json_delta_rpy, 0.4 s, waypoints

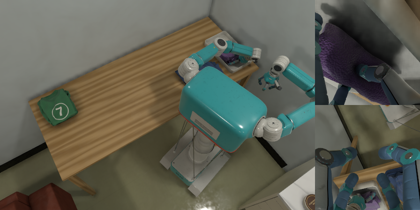R 341 -102 1054, 0 0 -100, -19 98 0, 42, tips 0 -28 124, 28 0 123, 0 28 123, -28 0 123. L 583 197 819, 13 50 -86, -22 -83 -52, 4, tips 0 -12 116, 75 0 122, 0 -30 122, -76 0 122. Base. Camera -708 -200 2351, 34 33 -88, 69 -72 0

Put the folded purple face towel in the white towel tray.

{"right": {"position": {"x": 0.0, "y": 0.1, "z": 0.0}, "index": {"index_x": 0.0, "index_y": 0.0, "index_z": 0.4}, "middle": {"middle_x": 0.0, "middle_y": -0.7, "middle_z": 0.0}, "ring": {"ring_x": 0.0, "ring_y": 0.0, "ring_z": 0.1}}, "left": {"position": {"x": -1.5, "y": -5.6, "z": -9.8}, "rotation": {"roll": -5.1, "pitch": 1.2, "yaw": 0.0}, "grip": 0.00, "thumb": {"thumb_x": 0.0, "thumb_y": -18.3, "thumb_z": -20.1}, "index": {"index_x": -0.1, "index_y": 0.0, "index_z": 0.1}, "middle": {"middle_x": 0.0, "middle_y": 42.1, "middle_z": -28.3}, "ring": {"ring_x": -0.4, "ring_y": 0.0, "ring_z": 0.2}}, "base": {"forward": 0.2, "left": 0.0, "turn_left": 0.0}}
